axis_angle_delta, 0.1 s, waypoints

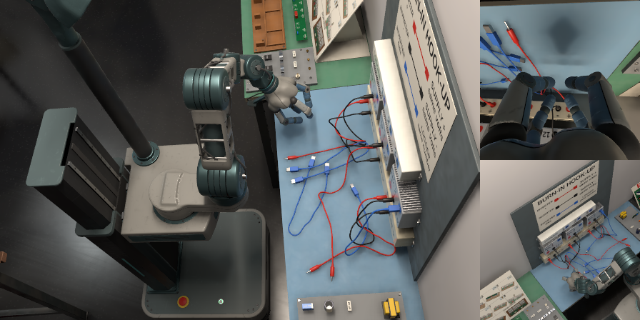R 441 276 109, 54 -5 -84, 59 74 34, 33, tips 0 -26 158, 26 0 157, 0 26 157, -26 0 158. Base. Camera 469 -579 1377, -15 48 -87, 99 3 -16

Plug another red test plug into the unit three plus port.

position: -1.9 -2.1 -1.0; rotation: -0.37 0.54 0.76 26.4; gripper: 3.3; index: 0.0 0.0 0.0; middle: 0.0 0.0 0.0; ring: 0.0 0.0 0.0
base: 0.0 0.0 0.0
